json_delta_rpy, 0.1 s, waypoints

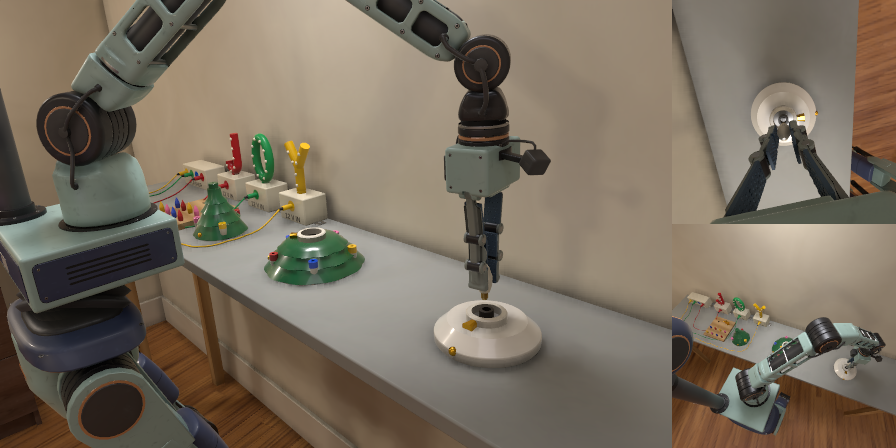R 385 -459 108, 0 -1 -100, -99 -17 0, 20. Base. Camera -198 -901 438, 57 76 -32, 78 -62 -8

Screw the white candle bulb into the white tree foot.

{"arm": {"position": {"x": 1.1, "y": -2.6, "z": -1.9}, "grip": 0.12}, "base": {"forward": 0.3, "left": -0.1, "turn_left": 0.0}}
